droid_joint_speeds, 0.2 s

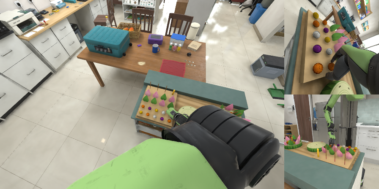R joints -30 29 86 -19 12, 276 -395 59, 3 -31 -95, 100 10 0, 26, tips 15 18 125, 15 74 125, 6 44 75, -10 40 66. Torso joints 936. Base. Head -28 58. Camera 111 -33 896, 47 -25 -85, -47 -88 0

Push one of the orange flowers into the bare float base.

[0.00, 0.00, 0.00, 0.00, 0.00, 0.75, 0.001, 0.018, 0.002, -0.004, -0.011, 0.001, 0.000, 0.000, 0.000, 0.000, 0.000, 0.000, 0.000, 0.000, 0.000, 0.00, 0.00, 0.00]
